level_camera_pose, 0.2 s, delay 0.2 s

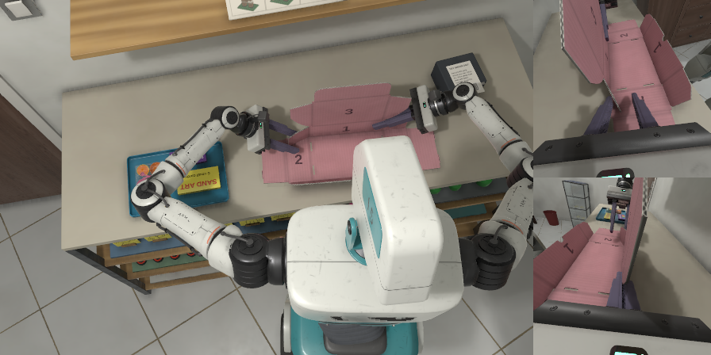R 237 1353 718, -87 48 -5, -6 -1 100, 2. L -15 1353 667, 69 72 5, 5 2 -100, 45. Base. Camera 2240, -7 92 38, 100 7 0
R559838429413548495494499600002 L496838417569572505505502400045 B500500500

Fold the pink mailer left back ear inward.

R560839431413549499498498600000 L511839414581558509509502400045
